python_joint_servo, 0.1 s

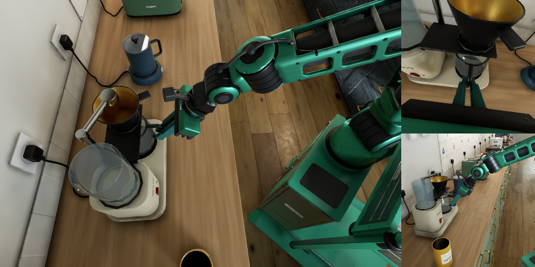R joints -61 14 -19 109 -4 20 3, 742 414 103, 44 42 -79, 69 -72 0, 12. Camera 446 554 697, 31 -33 -89, -75 -66 -2
arm.servo_j([-1.058, 0.236, -0.333, 1.900, -0.074, 0.346, 0.045])
arm.gripper.move(0.012)

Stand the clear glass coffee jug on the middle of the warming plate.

arm.servo_j([-1.054, 0.243, -0.331, 1.910, -0.077, 0.317, 0.047])
arm.gripper.move(0.000)
